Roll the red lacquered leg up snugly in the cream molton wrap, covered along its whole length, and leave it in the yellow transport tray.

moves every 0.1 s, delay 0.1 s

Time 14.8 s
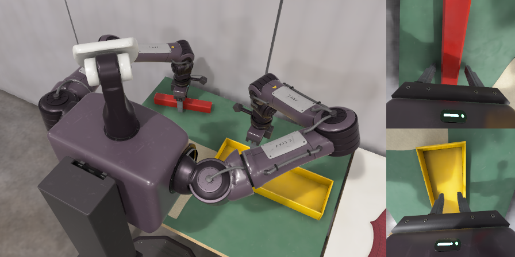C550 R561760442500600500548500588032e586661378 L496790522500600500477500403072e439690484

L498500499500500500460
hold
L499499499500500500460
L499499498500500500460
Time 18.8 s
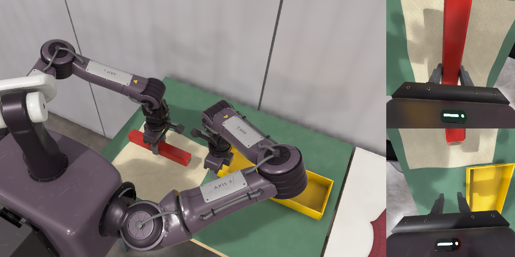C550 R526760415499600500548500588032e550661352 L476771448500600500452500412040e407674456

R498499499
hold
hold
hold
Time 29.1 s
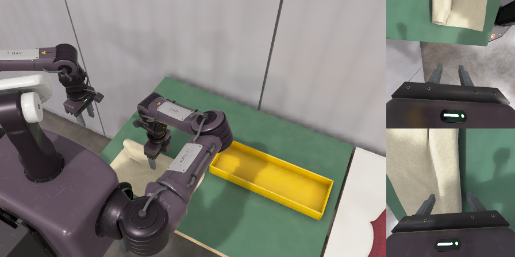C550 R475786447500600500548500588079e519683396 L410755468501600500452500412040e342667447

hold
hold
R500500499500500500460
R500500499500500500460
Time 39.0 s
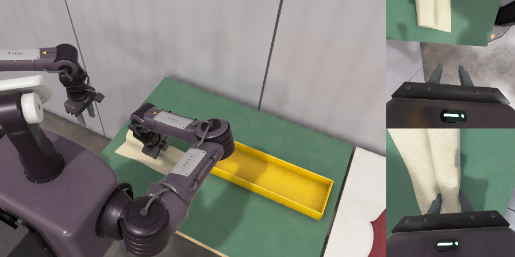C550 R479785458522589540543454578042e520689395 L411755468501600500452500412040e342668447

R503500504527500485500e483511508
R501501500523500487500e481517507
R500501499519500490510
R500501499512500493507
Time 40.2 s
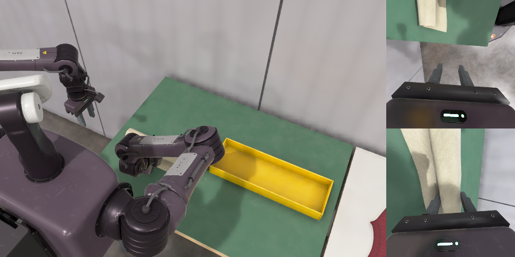C550 R477785455537564567531423556049e514699397 L411755468501600500452500412040e343667447

R500495498469500516528
R502502503467500518500
R502506503466500518503
R500506500470500517500
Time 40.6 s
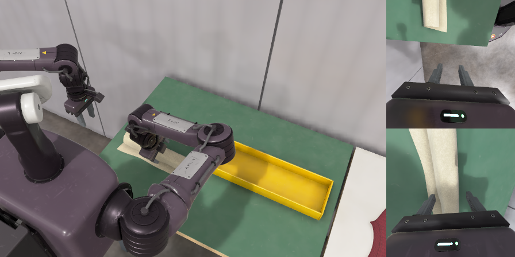C550 R477784454517594529545466582077e522693394 L411755468501600500452500412040e342667447

R499505498477500514500e483501510
R500503498486500508500e484497509
R500500499495500503500
R500499498
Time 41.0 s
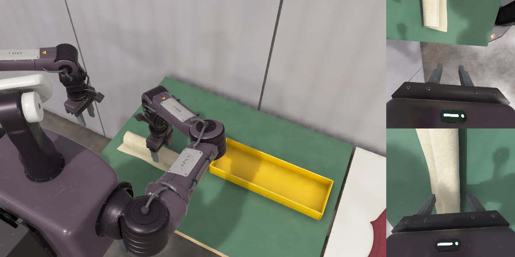C550 R477786455501600500548500588076e516693397 L411755468501600500452500412040e342667447

hold
hold
hold
R500499499500500500460
R500499498500500500460
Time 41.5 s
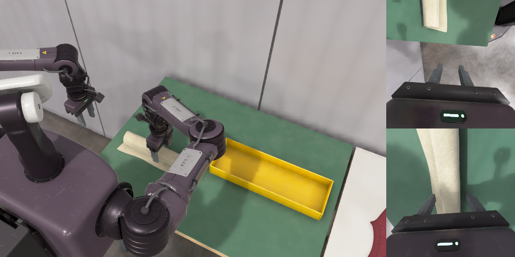C550 R477786455500600500548500588076e516693397 L411755468501600500452500412040e342667447

R501499498500500500460
hold
hold
R500500499500500500460
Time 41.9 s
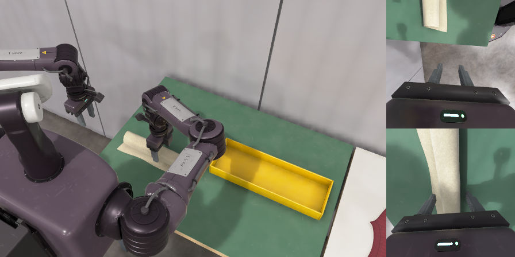C550 R477786454500600500548500588067e516693397 L411755468501600500452500412040e342667447

R500500499500500500473
hold
R500499499502500499500
R501498501508500496500
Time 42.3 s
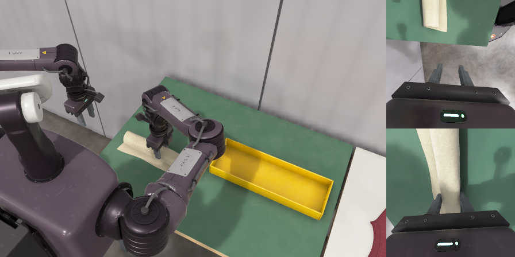C550 R477786455500600499548500588043e515693397 L411755468501600500452500412040e342667447

R503497504516500492500
R505496506522500489500
R505496507525500487500
R505496507527500486500
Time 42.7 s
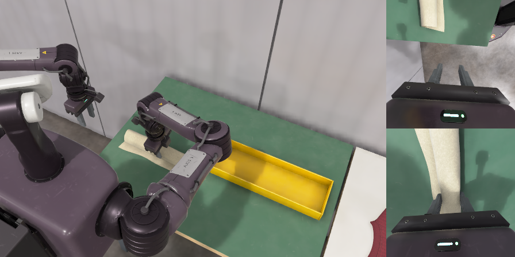C550 R478785456512597521547476585043e520692395 L411755468501600500452500412040e342667447

R504498506527500486500e495500503
R503500504527500485500
R502500502526500486500
R500501500522499489500
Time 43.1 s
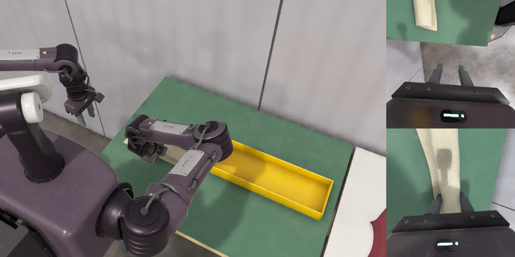C550 R480785459532576557537435566043e518693396 L411755468501600500452500412040e342667447

R501501499516500491510
R501501499508500495506
hold
R501500499500500500500
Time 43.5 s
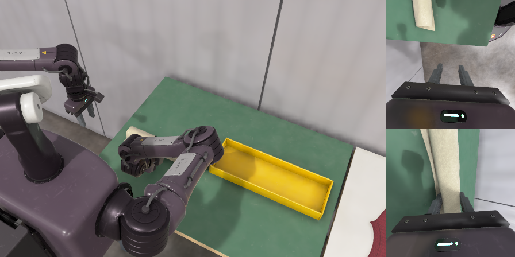C550 R480785460541554573526416548043e513699397 L411755468501600500452501412040e343667447

R500502496
R496502491498500501500
R493501484494500504519
R492495482484500508500e512495495
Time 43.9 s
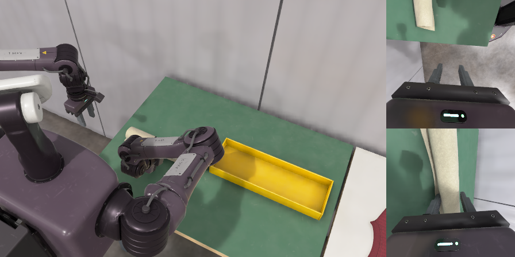C550 R479785459540555573526416548047e514700396 L411755468501600500452500412040e343667447

R494490485476500512528
R498492494471501515500
R502500501468500517509
R502508503467500518500
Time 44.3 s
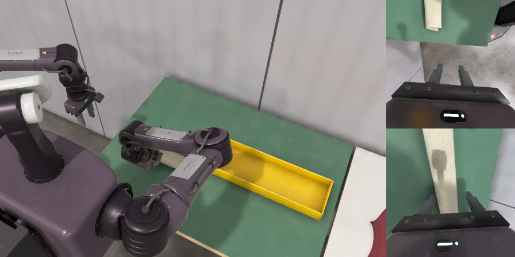C550 R477783453529581551539441571076e521696393 L411755468501600500452501412040e342667447

R501514502468500518500e490501506
R499514499473500515500e480499512
R500510499481500511500e479498512
R500505498491500506500
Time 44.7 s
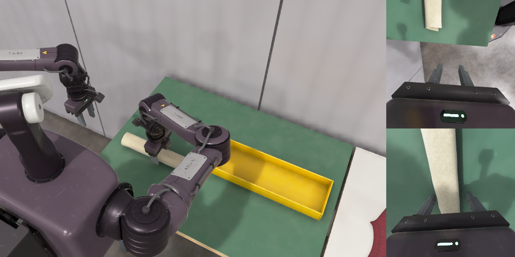C550 R477789455505600508548490587077e518696395 L411755469501600500452500412040e342667447

hold
R501499498500500500500
hold
hold
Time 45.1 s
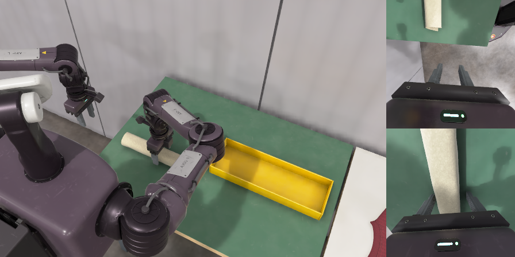C550 R477790454500600500548500588077e515696397 L411755468501600500452500412040e342667447

R500499499500500500460
R500499498500500500460
R500499498500500500460
R501499498500500500460
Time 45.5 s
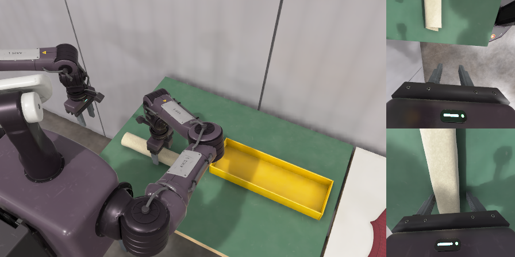C550 R477790455500600500548500588072e515696397 L411755468501600500452500412040e342667447

R500499499500500500460
R500500499500500500460
R501497499500500500490
R501484499501500500490e503489500
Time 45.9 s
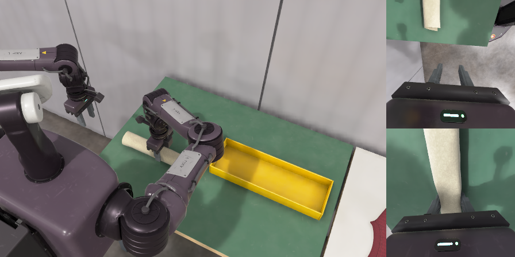C550 R477790454500600499548500588044e515695397 L411755468501600500452501412040e342667447

R501469499501500500490e504474502
R503456498e504459503
R508450495e506453498 Le502499501
R524459491e514457490
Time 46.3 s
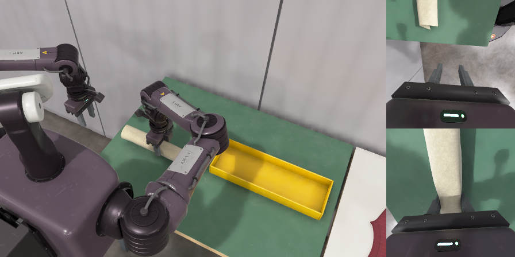C550 R478778455500600500548500588043e517685397 L411755468501600500452500412040e342667447

R540474486e524472482
R549488484e529488478
R552497483e528494477
R552500483
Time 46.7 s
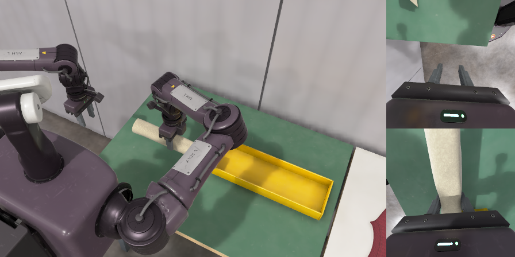C550 R493766450500600500548500588043e528671389 L411755468501600500452500412040e342667447

R550499483
R550499483
R551499483
R552499483
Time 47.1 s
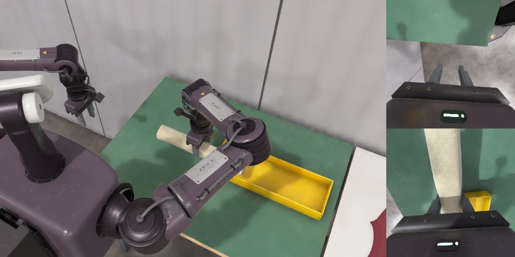C550 R515766442500600500548500588043e540670377 L411755468501600500452500412040e342667447

R552500483500499500500e513498480
R551499483e510498483
R550499483e510503483
R551499483
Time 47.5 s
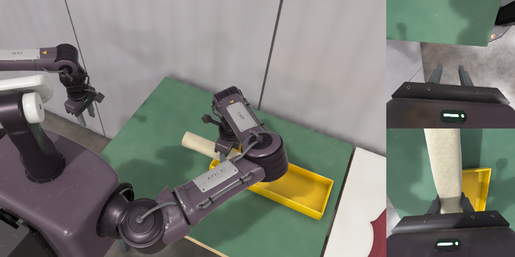C550 R538767435500600500547500588043e546669366 L411755468501600500452500412040e342667447

R551499483
R550499483
R548499484
R540499486
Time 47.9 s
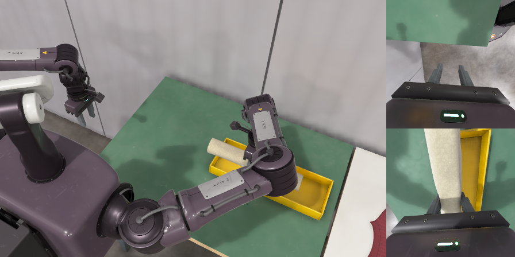C550 R561767428500600500547500588043e550671358 L411755468501600500452500412040e342667447

R529498490
R515498494
hold
hold
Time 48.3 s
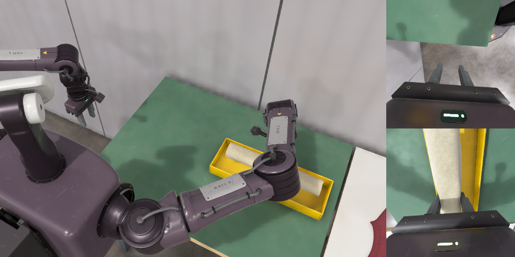C550 R575767423500600500547500588043e551672356 L411755468500600500452500412040e342667447

hold
hold
hold
R498498500
R497498500
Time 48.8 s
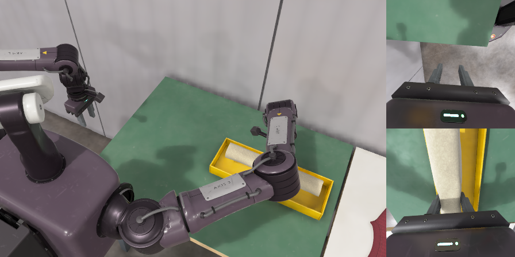C550 R575767423500600500547500588043e551672356 L411755468500600500452500412040e342667447

hold
hold
hold
hold
R499510498
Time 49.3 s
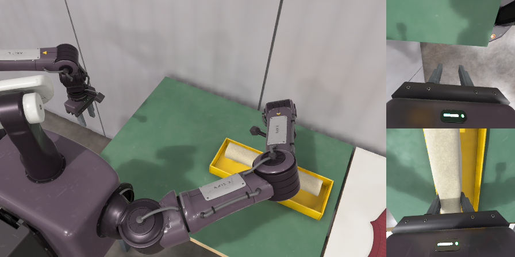C550 R574767423500600500547500588043e551672357 L411755468500600500452500412040e342667447

R499522498
R499531499
R501533502
R502528505
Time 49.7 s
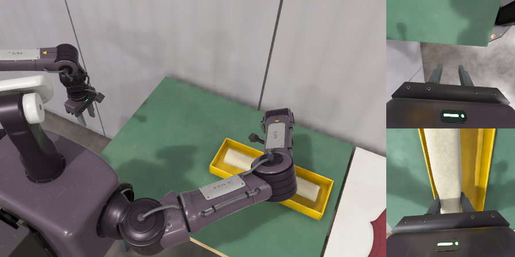C550 R574778423500600500547500588043e551676358 L411755468501600500452500412040e342667447

R504519509
R505512512
R505509512
R505505509
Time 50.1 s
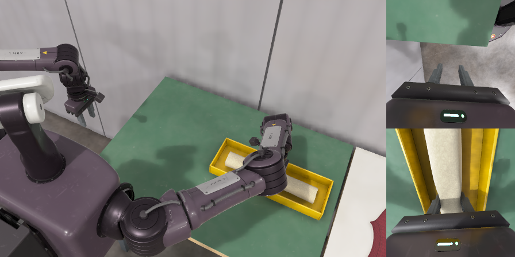C550 R577787428500600500547500588043e548683366 L411755468500600500452500412040e342667447

R504501506
R501500503
hold
hold
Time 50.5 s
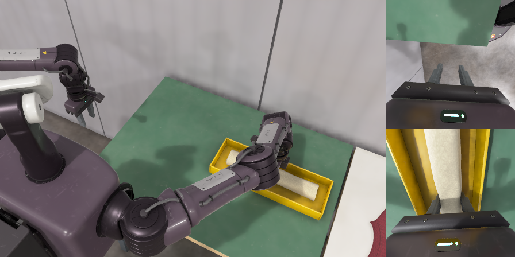C550 R578788431500600500547500588043e545686371 L411755468501600500452501412040e342667447

hold
R499500499500500500519
hold
hold
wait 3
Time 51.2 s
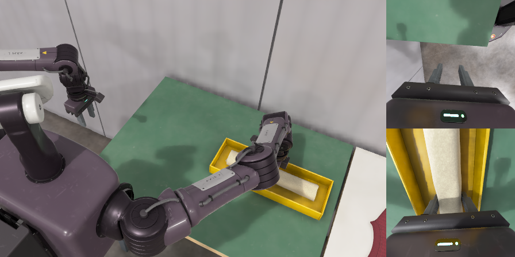C550 R578789431500600500547500588060e545686371 L411755468501600500452500412040e342667447

R499492498
R499480498
R499467497
R498459495
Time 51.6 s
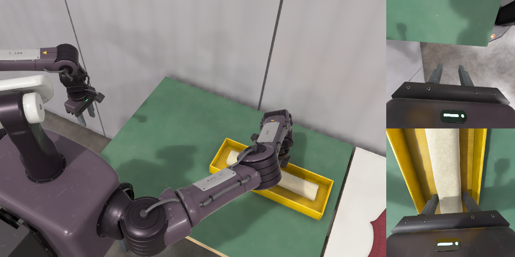C550 R578785431500600500547500588062e546684370 L411755468501600500452500412040e342667447

R495456491500500500510
R491458483
R488462475499500500521
R486464471
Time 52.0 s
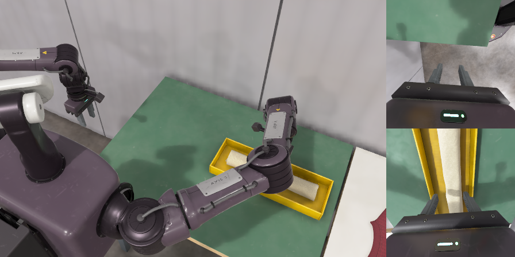C550 R576766427501600501547499588062e550673360 L411755468501600500452500412040e342667447

R486469473500500501528
R488476478
R492484486
R497493494
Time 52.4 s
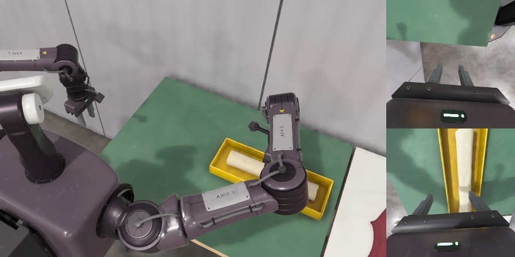C550 R570753416500600501547499588090e553667346 L411755468501600500452501412040e342667447

hold
R499500499
hold
hold
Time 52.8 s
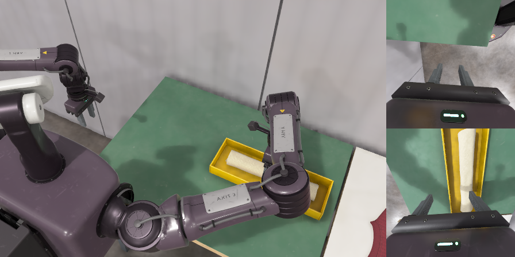C550 R570751415500600500547500588090e554667344 L411755468500600500452500412040e342667447

hold
hold
hold
hold
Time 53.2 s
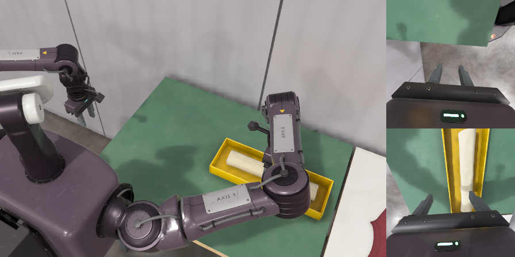C550 R570751415500600500547500588090e554667344 L411755468501600500452500412040e342667447

hold
hold
hold
hold
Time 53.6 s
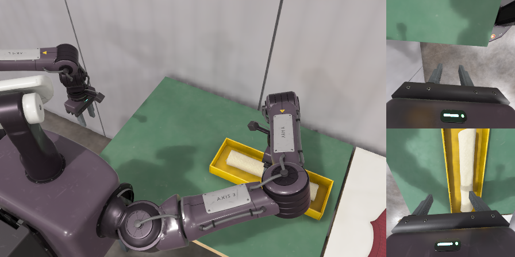C550 R570751415500600500547500588090e554667344 L411755468501600500452500412040e342667447

hold
hold
hold
hold
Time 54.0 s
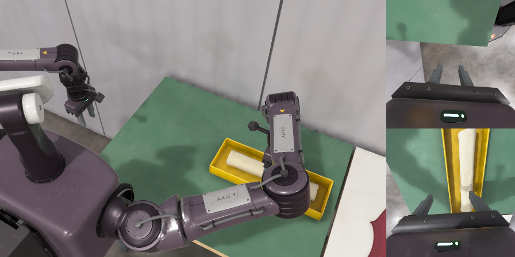C550 R570751415500600500547500588090e554667344 L411755468501600500452500412040e342667447

done
